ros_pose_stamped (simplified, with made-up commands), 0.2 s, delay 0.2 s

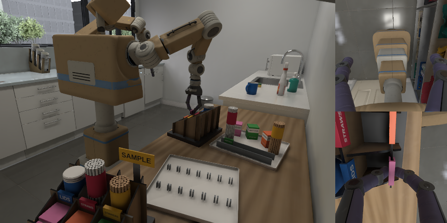R 305 -391 943, 0 2 -100, 14 99 2, 3, tips 0 -9 145, 0 10 146. L 348 -5 1112, 0 0 -100, 0 -100 0, 126, tips 0 75 146, 0 -74 147. Base. Camera -720 -841 1309, 81 49 -32, 52 -85 3
right_pose: {position: {x: 0.3049, y: -0.3912, z: 0.9428}, orientation: {x: -0.072, y: -0.997, z: -0.008, w: 0.001}}
right_gripper: {position: 0.0029}
right_thumb: {thumb_x: 0.0000, thumb_y: -0.0094, thumb_z: 0.1454}
right_index: {index_x: 0.0000, index_y: 0.0102, index_z: 0.1461}
left_pose: {position: {x: 0.3479, y: -0.0049, z: 1.1121}, orientation: {x: -1.000, y: 0.000, z: 0.001, w: 0.001}}
left_gripper: {position: 0.1261}
left_thumb: {thumb_x: 0.0000, thumb_y: 0.0746, thumb_z: 0.1460}
left_index: {index_x: 0.0000, index_y: -0.0740, index_z: 0.1466}
base: {forward: 0.0000, left: 0.0000, turn_left: 0.000}

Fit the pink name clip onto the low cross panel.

right_pose: {position: {x: 0.3047, y: -0.3912, z: 0.9247}, orientation: {x: -0.071, y: -0.997, z: -0.008, w: -0.003}}
right_gripper: {position: 0.0000}
right_thumb: {thumb_x: 0.0000, thumb_y: 0.0113, thumb_z: 0.1333}
right_index: {index_x: 0.0000, index_y: -0.0227, index_z: 0.1263}
left_pose: {position: {x: 0.3476, y: -0.0049, z: 1.1123}, orientation: {x: -1.000, y: 0.000, z: 0.001, w: 0.001}}
